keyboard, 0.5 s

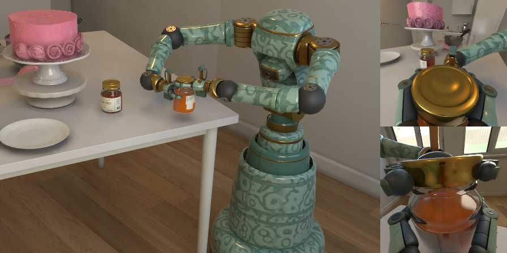R 20 591 1503, 75 0 -66, -66 0 -75, 57, tips 0 -33 95, 0 35 96. L -13 550 1520, -89 0 45, 45 0 89, 34, tips 0 27 95, 0 -18 95. Camera 1438, 2 42 91, 100 -5 0

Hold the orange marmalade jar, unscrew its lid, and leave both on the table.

R> x15 index 0 0 1 L> f1 s5 q6 x15 thumb 0 -6 -5 index 0 5 -10
